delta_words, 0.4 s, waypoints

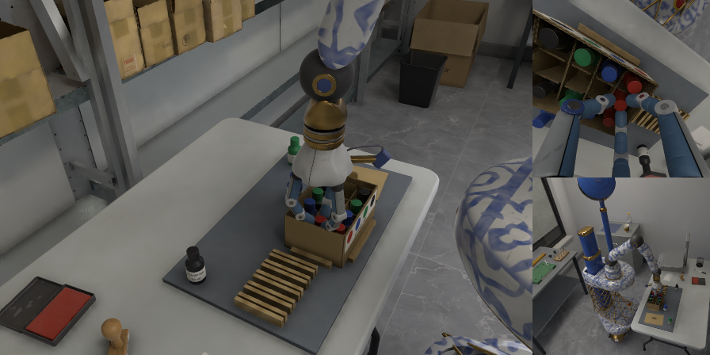R 77 502 576, 1 100 -2, -51 -1 -86, 18, tips 0 -18 146, 14 8 145, -14 8 145. Base. Camera 1147, -1 59 81, 100 3 0

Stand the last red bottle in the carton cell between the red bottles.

R up 19 away 1 tipaway 0 open 5t500498500i502501500m497502500 B501500500
